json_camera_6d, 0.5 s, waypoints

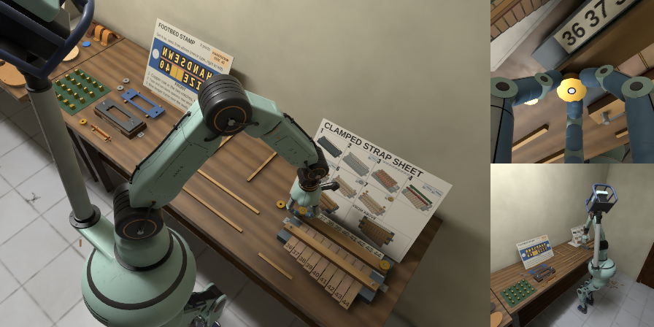R 189 154 1233, 1 61 79, -33 75 -58, 22, tips 0 -20 145, 17 7 145, -15 12 145. Base. Camera 1954, 0 -61 -79
{"arm": {"position": [0.189, 0.154, 1.233], "rotation": [0.943, 0.255, -0.213, -0.332, 0.746, -0.577], "gripper": 0.022, "thumb": [0.000, -0.020, 0.145], "index": [0.017, 0.007, 0.145], "middle": [-0.015, 0.012, 0.145]}, "base": [0.000, 0.000, 0.000]}

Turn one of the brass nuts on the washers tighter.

{"arm": {"position": [0.189, 0.154, 1.233], "rotation": [0.940, 0.262, -0.220, -0.342, 0.744, -0.574], "gripper": 0.017, "thumb": [0.000, -0.020, 0.145], "index": [0.016, 0.007, 0.145], "middle": [-0.017, 0.012, 0.145]}, "base": [0.000, 0.000, 0.000]}
